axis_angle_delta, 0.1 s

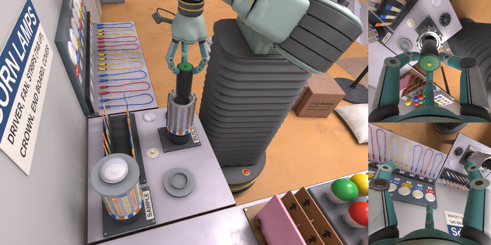R 522 -22 1239, 0 0 -100, 0 100 0, 142, tips 0 -82 147, 71 41 147, -71 41 147. L 375 297 1095, 0 0 -100, 1 -100 0, 42, tips 0 28 146, 26 -15 146, -25 -15 146. Base. Camera 450 822 1449, -11 -66 -75, -99 9 7

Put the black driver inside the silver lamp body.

right position: 0.0 0.0 0.0; rotation: 0.72 -0.65 -0.25 0.1
left position: 0.1 -0.1 -0.2; gripper: 2.8; thumb: 0.0 -2.2 -1.0; index: -2.5 1.6 -1.4; middle: 2.5 1.6 -1.3
base: 0.0 0.0 0.0
